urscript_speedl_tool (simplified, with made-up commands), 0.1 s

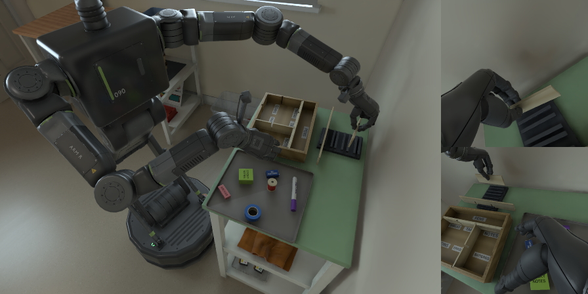R 97 599 570, 6 70 71, 91 26 -33, 96, tips 15 -12 123, 21 106 124, 4 106 125, -13 107 122, -28 104 102. L 460 658 664, 0 100 0, -90 0 43, 1, tips 14 -38 124, 21 -52 123, 4 -54 126, -10 -41 66, -21 -39 59. Base. Camera 1565, -4 74 67, 100 5 0

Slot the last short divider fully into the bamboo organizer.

right: speedl(in_tool([0.000, 0.000, 0.000, 0.00, 0.00, 0.00]), a=5)
right: rq_move(0)
right: set_thumb([0.000, 0.000, 0.000])
right: set_index([0.000, 0.000, 0.000])
right: set_middle([0.000, 0.000, 0.000])
right: set_ring([0.000, 0.000, 0.000])
right: set_little([0.000, 0.000, 0.000])
left: speedl(in_tool([-0.014, 0.071, 0.000, -0.04, -0.08, -0.44]), a=5)
left: rq_move(255)
left: set_thumb([0.000, 0.000, 0.000])
left: set_index([0.000, 0.000, 0.000])
left: set_middle([0.000, 0.000, 0.000])
left: set_ring([0.000, 0.000, 0.000])
left: set_little([0.000, 0.000, 0.000])
set_base([0.000, 0.000, 0.00])
